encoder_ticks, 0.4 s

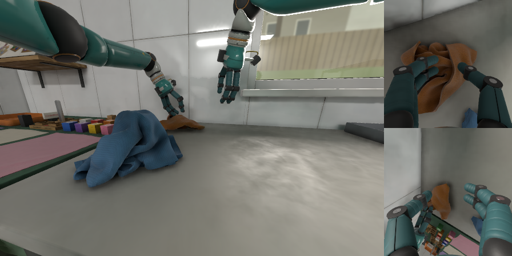R joints 119 35 -66 70 77 -79 -141, 665 40 931, 36 22 -91, -85 -33 -42, 59, tips 0 -39 146, 12 37 147, -12 38 147. L joints 105 49 -56 34 -77 79 -110, 738 240 856, 20 -47 -86, -45 -83 34, 35, tips 0 27 145, 12 -25 147, -12 -25 146. Torso joints 362. Base. Head 15 15. Camera 182 24 932, 93 25 -26, 26 -97 0
3399,2441,1302,2841,2929,1151,447,59,0,-39,146,12,37,147,-12,38,147,3240,2610,1412,2434,1174,2950,802,35,0,27,145,12,-25,147,-12,-25,146,362,0,0,2048,2219,2219

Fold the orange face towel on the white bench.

3399,2441,1302,2841,2929,1151,447,59,0,-38,146,12,38,147,-12,38,147,3242,2612,1412,2436,1174,2952,803,46,0,32,145,12,-31,147,-12,-31,146,362,0,0,2048,2220,2221
